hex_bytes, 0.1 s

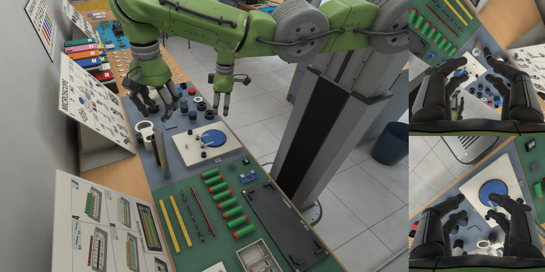R 64 485 647, -2 100 -1, -14 -1 -99, 42, tips 19 -29 147, 18 29 147, -18 29 146, -18 -29 147. L -122 344 447, 1 100 0, -94 1 35, 36, tips 18 26 147, 18 -26 147, -18 -26 147, -18 26 147. Base. Camera 614, 0 70 72, 100 0 0

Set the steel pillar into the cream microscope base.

800800800800800800AAB8008008008008008008008008008008008008017FD82B800800800B64800800800800800800800800800800800800800800800
